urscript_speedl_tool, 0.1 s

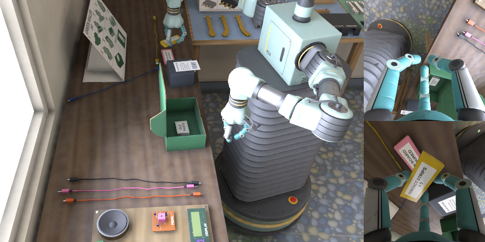R -11 972 1582, 0 100 0, 62 0 -79, 46, tips 0 -38 147, 23 14 145, -24 14 145. L 203 923 902, 0 100 0, -53 0 -85, 17, tips 0 17 147, 14 -8 147, -14 -8 146. Base. Camera 1892, 2 69 72, 100 -3 0

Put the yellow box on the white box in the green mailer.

speedl(in_tool([-0.164, 0.206, 0.000, -0.01, 0.01, -0.56]), a=5) # right
rq_move(200) # right
set_thumb([0.000, 0.000, 0.000]) # right
set_index([0.000, 0.000, 0.000]) # right
set_middle([0.000, 0.000, 0.000]) # right
speedl(in_tool([0.002, 0.003, 0.001, 0.00, 0.00, 0.00]), a=5) # left
rq_move(225) # left
set_thumb([0.000, 0.000, 0.000]) # left
set_index([0.000, 0.000, 0.000]) # left
set_middle([0.000, 0.000, 0.000]) # left
set_base([0.000, 0.000, 0.00])
